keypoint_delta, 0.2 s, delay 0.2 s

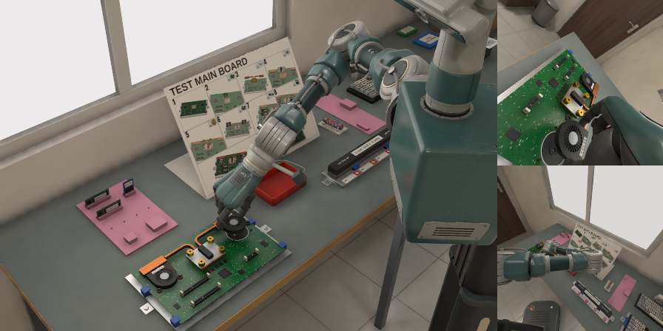R -41 935 967, -16 98 14, -73 -2 -69, 34, tips 15 14 125, 15 79 125, 6 46 63, -10 43 56, -22 42 51. Base. Camera 1802, 0 63 78, 100 0 0

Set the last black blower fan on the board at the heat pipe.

R502516499494499491516501512t501517498i502483497m500500500r500500500l500500501 B500500500
